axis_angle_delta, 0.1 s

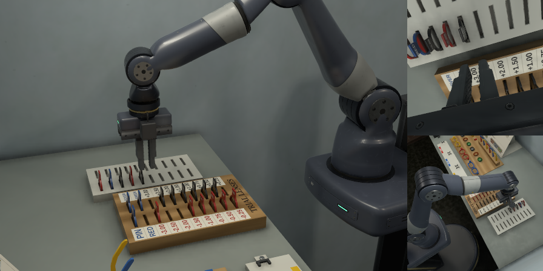R 577 -112 86, 1 1 -100, -100 10 -1, 13. Camera 872 857 609, -37 -83 -41, -91 41 0

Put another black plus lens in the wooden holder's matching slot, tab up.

position: 0.2 -3.4 -0.5; rotation: -0.96 -0.25 0.10 0.2
